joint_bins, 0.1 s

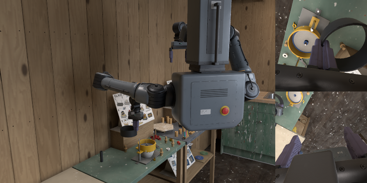R joints 157 -1 -141 69 81 104 -63, 392 5 693, 0 0 -100, 0 -100 0, 94. L joints 109 55 -118 117 -74 4 119, 423 296 233, 1 0 -100, 51 86 1, 4. Torso joints 757. Base. Camera -1065 506 774, 97 -15 -18, -16 -99 -2

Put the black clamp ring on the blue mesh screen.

128 128 128 128 128 128 128 255 125 115 132 127 130 129 140 0 128 128 128 128
